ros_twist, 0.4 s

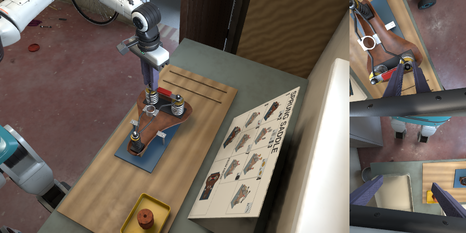R 342 -7 389, 0 0 -100, 0 100 0, 128. L 302 568 166, 0 0 -100, -99 11 0, 24. Base. Camera 746 100 870, -34 47 -81, 79 61 2

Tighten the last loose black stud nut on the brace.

right_twist: {linear: {x: 0.000, y: 0.000, z: 0.000}, angular: {x: 0.00, y: 0.00, z: 0.00}}
right_gripper: {position: 0.128}
left_twist: {linear: {x: 0.000, y: -0.001, z: 0.002}, angular: {x: 0.00, y: 0.01, z: 2.09}}
left_gripper: {position: 0.000}
cmd_vel: {linear: {x: 0.000, y: 0.000}, angular: {z: 0.000}}
